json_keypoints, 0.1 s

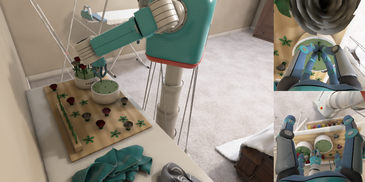R 223 -63 343, 0 1 -100, 0 100 1, 126, tips 0 -73 123, 72 0 123, 0 72 123, -72 0 123. L 423 102 127, -2 0 -100, 32 -95 -1, 7, tips 0 10 123, 10 0 123, 0 -10 123, -10 0 123. Base. Camera -130 948 723, 28 -77 -58, -93 -37 4
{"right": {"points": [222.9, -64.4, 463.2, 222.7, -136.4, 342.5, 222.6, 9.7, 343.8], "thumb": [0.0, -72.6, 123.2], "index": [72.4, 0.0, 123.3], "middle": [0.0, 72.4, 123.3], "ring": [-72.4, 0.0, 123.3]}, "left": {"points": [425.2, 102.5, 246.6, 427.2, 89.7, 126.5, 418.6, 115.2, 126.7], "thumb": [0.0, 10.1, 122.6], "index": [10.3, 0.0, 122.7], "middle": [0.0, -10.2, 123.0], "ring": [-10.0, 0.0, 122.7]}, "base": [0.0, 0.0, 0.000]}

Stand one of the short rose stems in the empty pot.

{"left": {"points": [425.0, 102.6, 245.2, 426.7, 90.7, 125.2, 418.7, 114.4, 125.3], "thumb": [0.0, 11.1, 122.6], "index": [11.3, 0.0, 122.7], "middle": [0.0, -11.2, 123.0], "ring": [-11.0, 0.0, 122.7]}, "base": [0.1, 0.0, 0.000]}
